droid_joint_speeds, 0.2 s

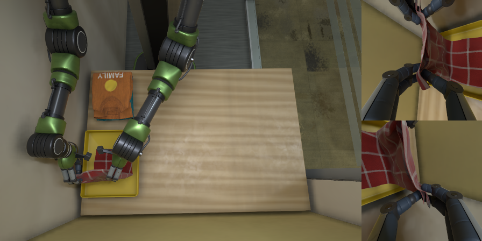R joints -5 30 68 2 -95 -6, 737 -142 207, 65 16 -74, 73 13 67, 0, tips 0 -4 141, 12 8 144, -12 6 144. L joints -17 27 68 18 -87 10, 705 -19 201, 67 -33 -67, -73 -13 -67, 0, tips 0 5 142, 12 -6 144, -12 -6 144. Torso joints 758. Base. Camera 658 226 1093, -22 -2 -97, -16 99 1

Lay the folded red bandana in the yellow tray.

[-0.01, 0.19, -0.44, 0.00, 0.16, 0.03, 1.00, 0.000, 0.000, 0.000, 0.000, 0.000, 0.000, 0.000, 0.000, 0.000, 0.05, 0.19, -0.43, 0.04, 0.13, -0.10, 1.00, 0.000, 0.000, 0.000, 0.000, 0.000, 0.000, 0.000, 0.000, 0.000, 0.000, 0.000, 0.000, 0.00]
